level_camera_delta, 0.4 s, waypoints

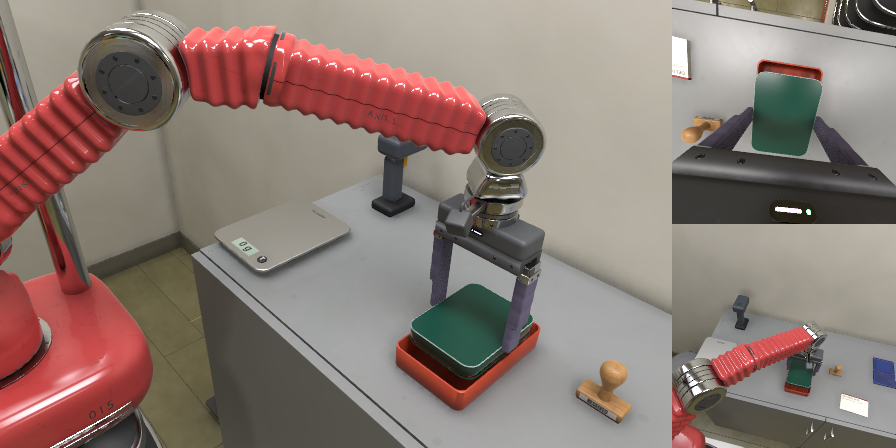R 191 518 582, 0 100 -1, -66 1 76, 112. Camera 591, 0 53 85, 100 0 0

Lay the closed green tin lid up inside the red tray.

R500511500500500500490
